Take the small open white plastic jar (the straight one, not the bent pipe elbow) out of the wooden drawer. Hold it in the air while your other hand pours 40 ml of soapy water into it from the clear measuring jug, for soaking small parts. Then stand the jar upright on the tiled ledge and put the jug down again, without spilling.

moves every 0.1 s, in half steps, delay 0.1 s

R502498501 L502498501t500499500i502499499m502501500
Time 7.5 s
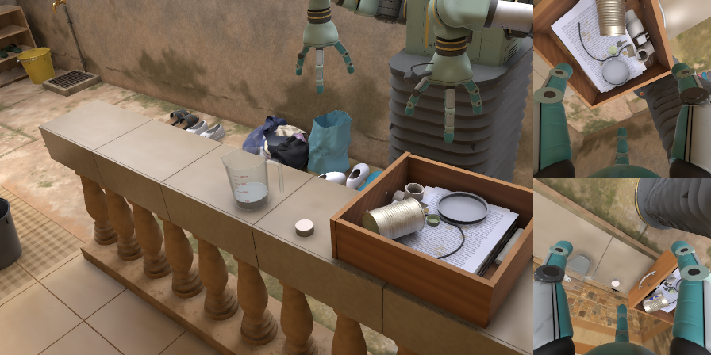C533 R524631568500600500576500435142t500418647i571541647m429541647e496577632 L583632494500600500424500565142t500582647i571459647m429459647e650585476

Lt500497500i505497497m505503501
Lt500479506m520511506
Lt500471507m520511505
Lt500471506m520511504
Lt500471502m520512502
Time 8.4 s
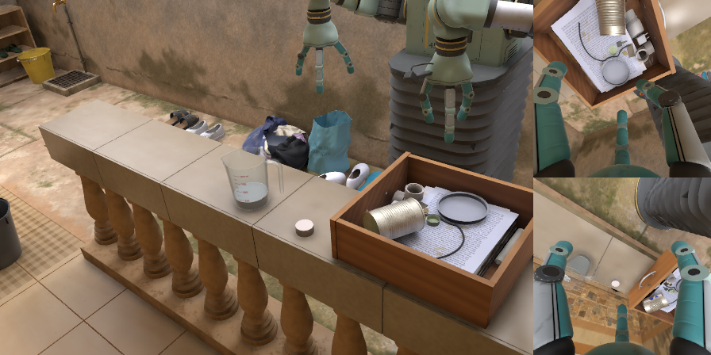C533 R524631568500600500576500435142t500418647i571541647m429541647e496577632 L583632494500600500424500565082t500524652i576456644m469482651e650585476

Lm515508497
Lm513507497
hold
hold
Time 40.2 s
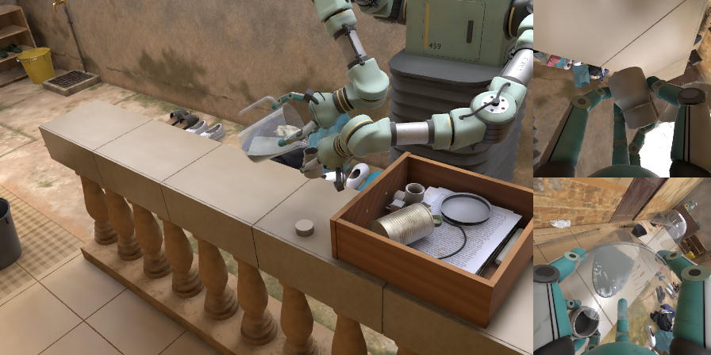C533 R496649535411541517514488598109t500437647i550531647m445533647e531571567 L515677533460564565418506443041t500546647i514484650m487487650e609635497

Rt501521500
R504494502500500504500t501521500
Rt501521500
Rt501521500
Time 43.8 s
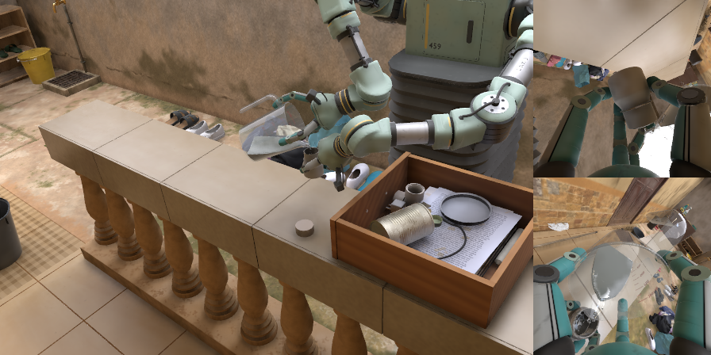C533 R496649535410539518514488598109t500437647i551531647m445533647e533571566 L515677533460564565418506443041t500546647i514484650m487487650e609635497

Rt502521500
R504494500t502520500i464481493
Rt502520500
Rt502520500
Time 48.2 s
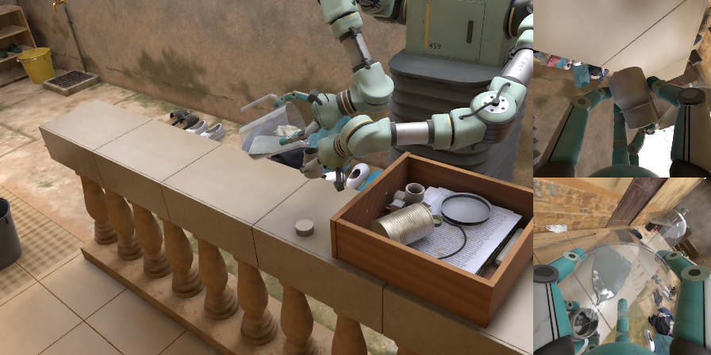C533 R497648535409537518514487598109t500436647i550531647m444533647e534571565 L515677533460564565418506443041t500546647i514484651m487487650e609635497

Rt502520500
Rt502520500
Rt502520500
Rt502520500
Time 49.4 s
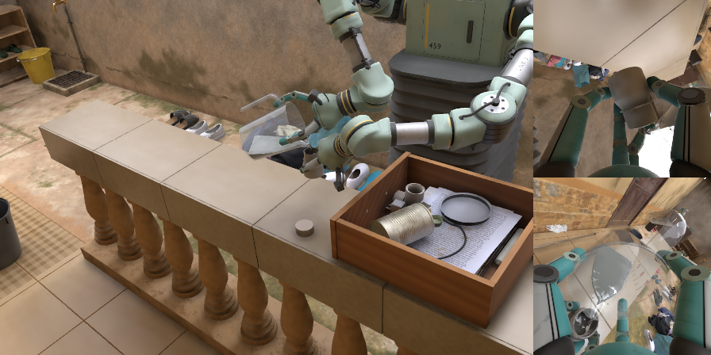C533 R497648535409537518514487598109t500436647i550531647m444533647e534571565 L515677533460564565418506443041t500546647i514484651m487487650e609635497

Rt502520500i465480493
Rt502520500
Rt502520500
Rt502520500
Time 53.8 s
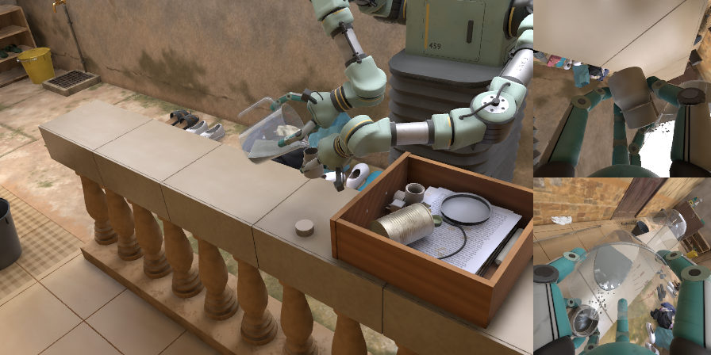C533 R495650536413546517513488598109t500436647i551531647m445533647e529570569 L515677533460564565418506443041t500546647i514484651m487487650e609635497

Rt502520500
Rt502520500
Rt502520500
Rt502520500
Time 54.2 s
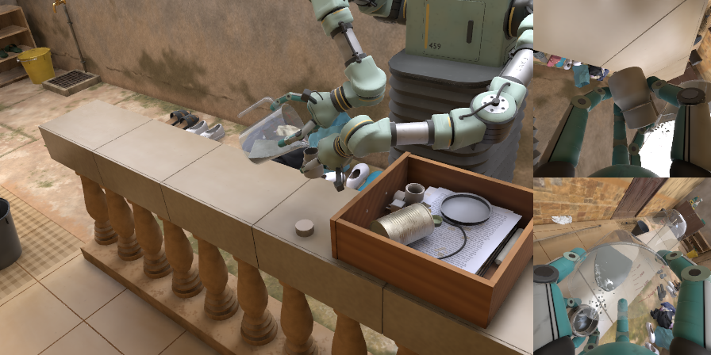C533 R495650536413546517513488598109t500437647i550531647m445533647e529570569 L515677533460564565418506443041t500546647i514484651m487487650e609635497

Rt502520500
Rt502520500
Rt502520500
Rt502520500
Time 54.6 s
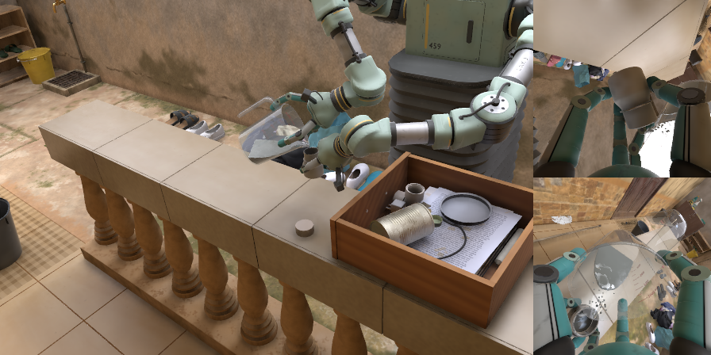C533 R495650536413546517513488598109t500437647i550531647m445533647e529570569 L515677533460564565418506443041t500546647i514484651m487487650e609635497

Rt502520500
Rt502520500
Rt502520500
Rt502520500
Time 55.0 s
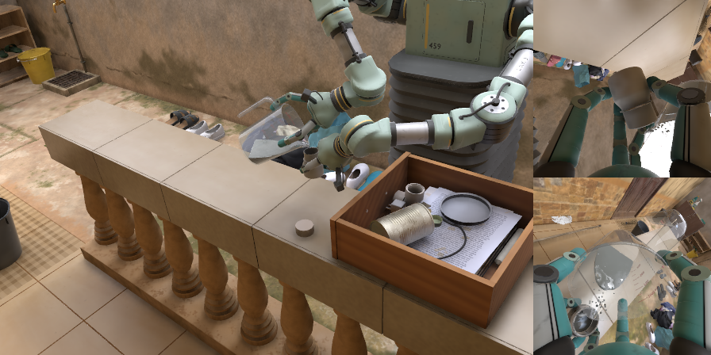C533 R495650536413546517513488598109t500437647i550531647m445533647e529570569 L515677533460564565418506443041t500546647i514484651m487487650e609635497

Rt502520500
Rt502520500
R502496501500500500500t502520500 L501500507
R500496500499500497500t502520500 L497508519
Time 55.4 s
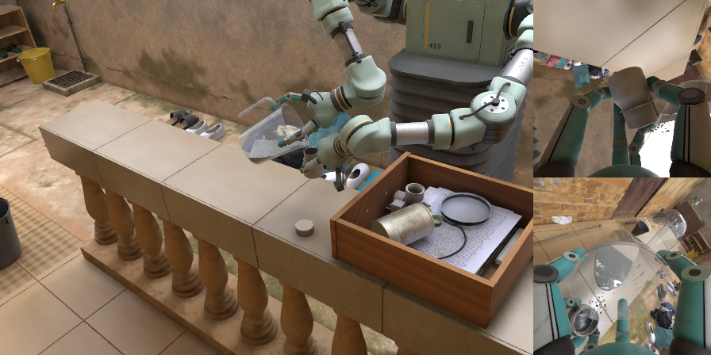C533 R495650536413546517513488598109t500437647i550531647m445533647e529570569 L515677533460564565418506443041t500546647i514484651m487487650e609635497

R497498501498500495500t502520500 L493520535499500502500
R497498501498500492500t502520500 L488528548
R496500503498500492500t502520500 L486534556
R497500501499500490500t502520500 L484534559499500502500
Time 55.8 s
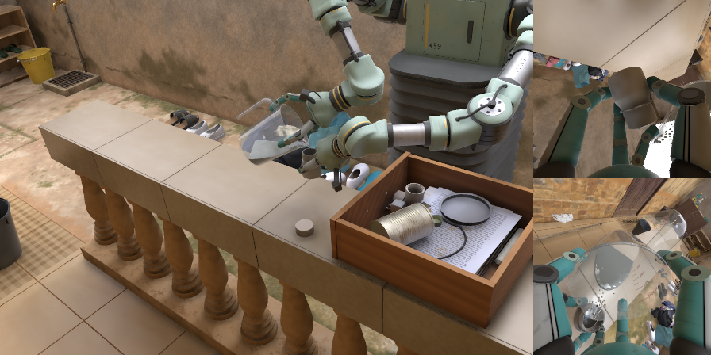C533 R495650536415549517513488598109t500437647i550531647m445533647e527570571 L513680539459564565418505444041t500546647i514484651m487487650e607638500

R496500503497500489500t502520500 L484536559
R496500503498500487500t502520500 L482536558
R494500503497500485500t502520500 L486540551499498502500
R494500503496500482500t502520500 L490544540
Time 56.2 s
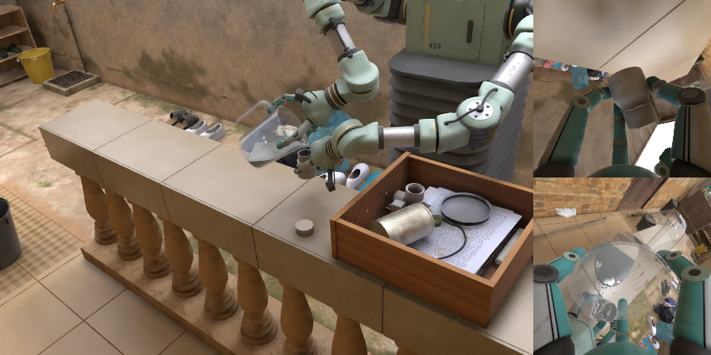C533 R494651536418555516512489599109t500437647i550531647m445533647e523570575 L509687548459564565418505444041t500546647i514484651m487487650e603643506

R489502503495500479500t502520500 L497548523
R486502504494500474500t502520500 L500550513499500502500
R480504503494500465500t502520500 L502544505
R474506506492500457500t502520500 L504538502
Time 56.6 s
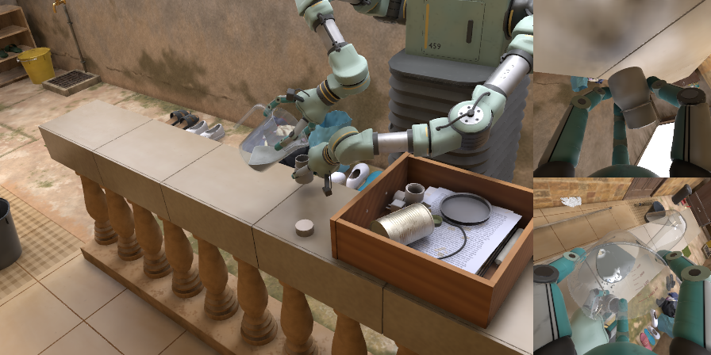C533 R492653536427566515511490599109t500437647i551531647m445533647e516570582 L508696552458564564418504443041t500546647i514484651m487487650e603647510

R463512509489504449500t502520500 L502528501
R452516513483510443500t502520500 L504522502
R451516510478528452500t502520500 L504516502
R462512507477550471500t502520500
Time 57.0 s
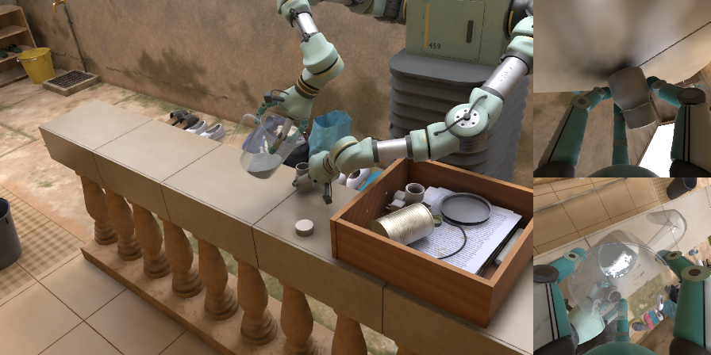C533 R486656537451586512511493599109t500437647i551531647m445533647e505576596 L508701553458564564418503443041t500546647i514484651m487487650e602649512

R478508504478568490500t502520500
R486506504481580501500t502520500i466481493 L505500498
R486506504482584504500t502520501
R486506504482584504500t502520500
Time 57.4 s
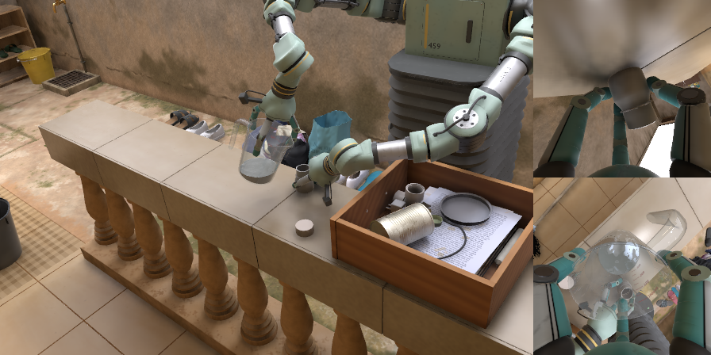C533 R481659538463591517548503588109t500437647i551531647m445533647e504581595 L508702553458564564418503443042t500546647i514484650m486486650e602650513

R486506504482584504500t502520500
R485506506484584505500t502520500
R485506506484584505500t502520501
R486506504484582505500t502520501
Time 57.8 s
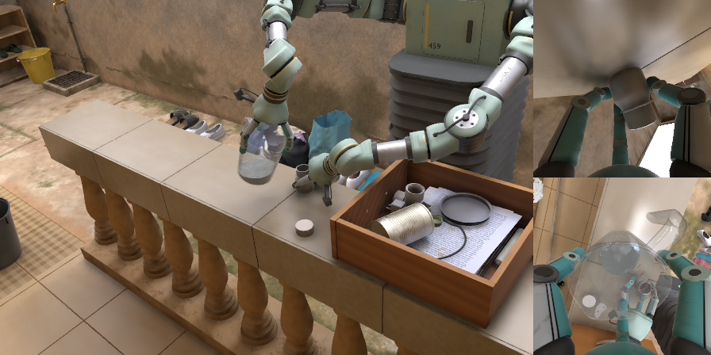C533 R479661539471593523583512554109t500437647i551531647m445533647e504585593 L508702553458564565418503443041t500546647i514484650m486486650e602650513

R486506504482582504500t502520501i466482494
R485506506482582504500t502520501
R485506506482584504500t502520501
R485506508484584505500t502520500
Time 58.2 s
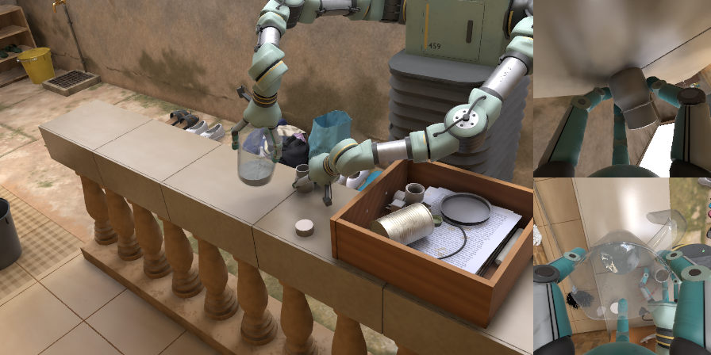C533 R476663540483595525598518501109t500437647i551531647m445533647e503590593 L508702553458564565418503443042t500546647i514484650m486486650e602650513

R485506506484584505500t502520500
R485506508482584504500t502520500m535483497
R486506508482584504500t502520500
R486504508482582504500t502520500
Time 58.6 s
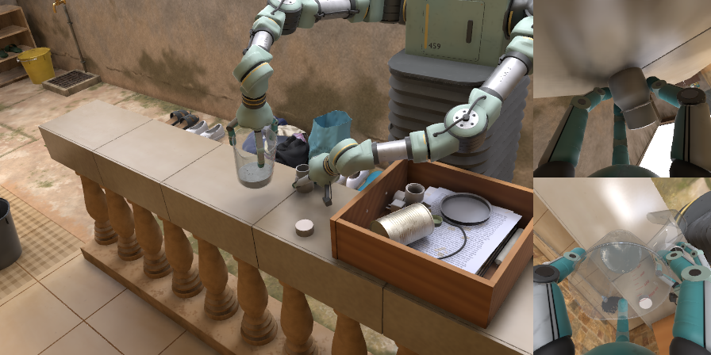C533 R473665541491597522589518459109t500437647i551531647m445533647e501594595 L508702553458564565418503443042t500546647i514484650m486486650e602650513

R487506507485580503500t502520500
R487508507485576503500t502520500
R490512506485572503500t502520500
R489514508485570503500t502520500
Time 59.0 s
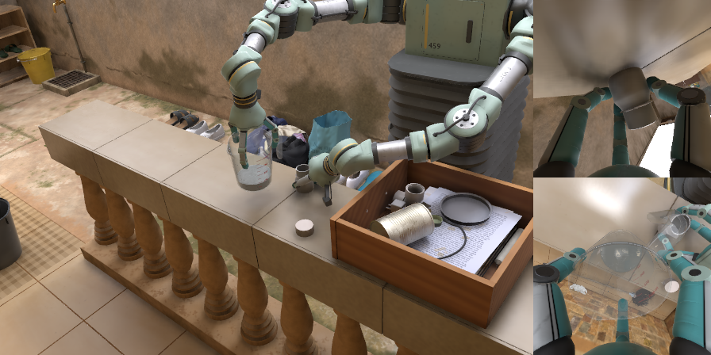C533 R471667542498599515561513422109t500437647i551531647m445534647e499597598 L508702553458564565418503443042t500546647i514484650m486486650e602650513

R490514506485570503500t502520500
R490514506485570503500t502520500
R492514507486568504500t502520500
R492512507487564502500t502520500
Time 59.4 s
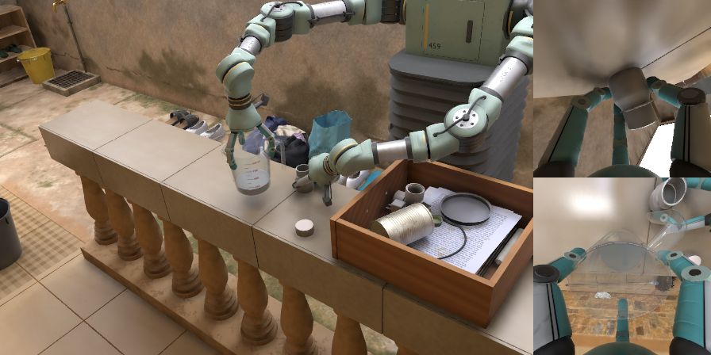C533 R469670542501600507525506403109t500437647i551531647m445534647e496601604 L508702553458564565418503443042t500546647i514484650m486486650e602650513

R494510506487556502500t502520500
R495506504490544501500t502520500
R498504504493530501500t502520500
Rt502520500
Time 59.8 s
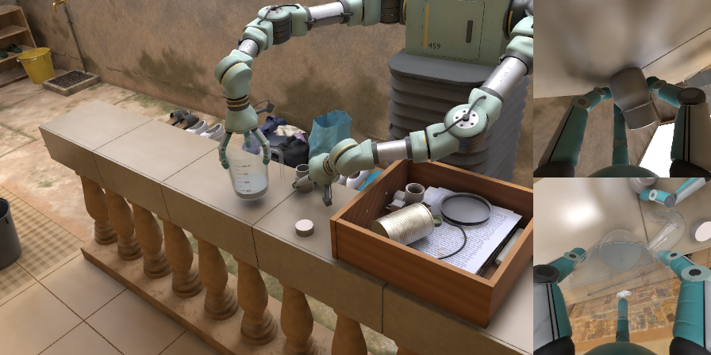C533 R467672543501600500494500400109t500437647i551531647m445533647e495604608 L508702553458564565418503443042t500546647i514484650m486486650e602650513

Rt502520500
Rt502520500
Rt502520500
Rt502520500
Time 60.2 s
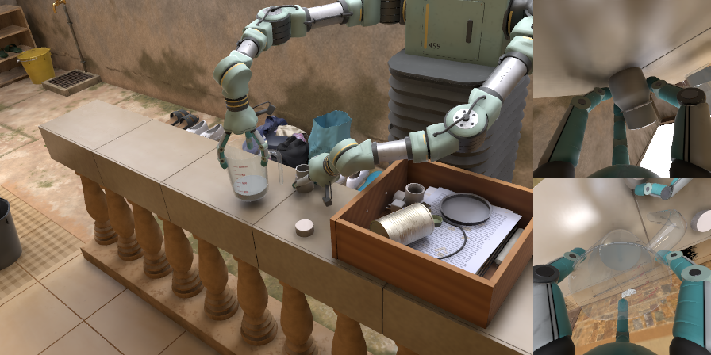C533 R467673543501600499489499401109t500437647i551531647m445533647e495605609 L508702553458564565418503443042t500546647i514484650m486486650e602650513

Rt502520500 Lt500502500i502499500m492495501
Rt502520500 Lt500520499i504498501m493496500
Rt502520500 Lt500521498i505498500m494496499
Rt502520500 Lt500521497m493495499
